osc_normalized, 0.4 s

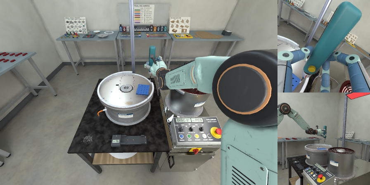R 702 104 405, 98 15 -12, 15 -99 0, 23, tips 0 -33 146, 7 11 141, -8 11 141. Base. Head -1 43. Camera 58 209 737, 74 -1 -68, -2 -100 0

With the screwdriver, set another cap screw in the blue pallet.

[0.114, 0.363, -0.273, -0.006, -0.008, 0.114, 0.88, 0.000, 0.000, 0.000, 0.000, 0.000, 0.000, 0.000, 0.000, 0.000, 0.000, 0.000, 0.000, 0.000, 0.000]
